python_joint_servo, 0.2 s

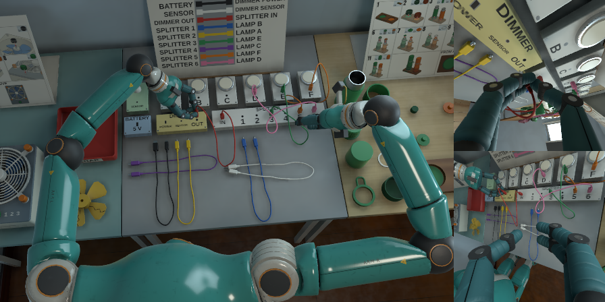R joints 151 121 -105 112 -56 77 -72, 437 -361 284, 34 47 -81, 17 -88 -44, 21, tips 0 -19 146, 12 18 147, -12 19 147. L joints 105 29 -63 53 -72 77 9, 601 -68 87, -15 -54 -83, 85 -50 17, 0, tips 0 10 144, 12 1 143, -12 -11 147. Torso joints 392. Base. Camera -19 -120 1270, 37 -3 -93, -8 -100 0
right.servo_j([2.643, 2.113, -1.839, 1.958, -0.974, 1.340, -1.262])
right.gripper.move(0.021)
right.move_thumb(0.000, -0.019, 0.146)
right.move_index(0.012, 0.018, 0.147)
right.move_middle(-0.012, 0.019, 0.147)
left.servo_j([1.828, 0.510, -1.099, 0.927, -1.251, 1.337, 0.149])
left.gripper.move(0.000)
left.move_thumb(0.000, 0.010, 0.144)
left.move_index(0.012, 0.001, 0.143)
left.move_middle(-0.012, -0.011, 0.147)
torso.move(0.392)
base.move(0.000, 0.000, 0.000)

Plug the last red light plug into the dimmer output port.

right.servo_j([2.643, 2.114, -1.839, 1.958, -0.973, 1.340, -1.262])
right.move_thumb(0.000, -0.020, 0.146)
right.move_middle(-0.012, 0.020, 0.147)
left.servo_j([1.809, 0.497, -1.107, 0.910, -1.260, 1.320, 0.132])
left.move_thumb(0.000, 0.001, 0.141)
left.move_index(0.012, 0.003, 0.142)
left.move_middle(-0.012, 0.002, 0.141)
